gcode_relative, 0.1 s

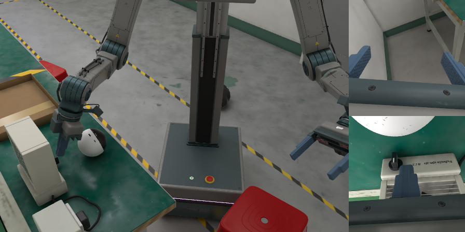R 615 -435 70, 29 -30 -91, 71 70 0, 0. L 706 261 193, 59 -70 -41, -81 -48 -35, 110. Camera 1292 -12 775, -78 -9 -62, -11 99 0

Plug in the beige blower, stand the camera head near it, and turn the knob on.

T1 G91 G1 X1.1 Y-1.4 Z-5.6 A0.0 B0.0 C0.0 S0.2
